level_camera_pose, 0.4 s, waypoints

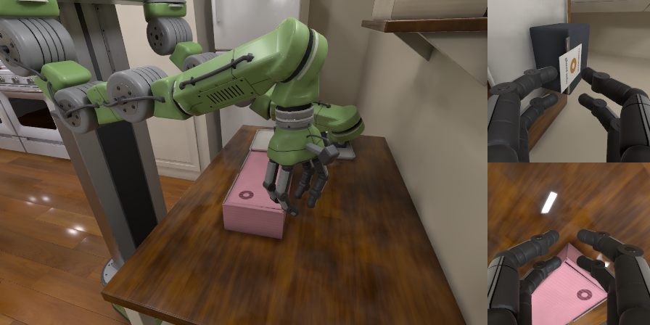R 91 293 370, 9 99 -5, -88 5 -47, 20, tips 19 -18 147, 18 18 146, -18 17 147, -18 -18 146. L 319 341 827, 25 42 87, 12 -91 41, 26, tips 19 21 146, 18 -21 147, -18 -21 147, -18 21 147. Base. Camera 444, -1 49 87, 100 3 0
R523573342509599495412505453020t500500500i500500500m500500500r500500500 L580585457525542587512409541026t500500500i500500500m500500500r500500500 B500500500

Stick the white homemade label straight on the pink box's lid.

R523573343509599495412505453020t500499500i500499500r500501500 L581591464525542587512409540012t500493500i500508500m500509500r500490500
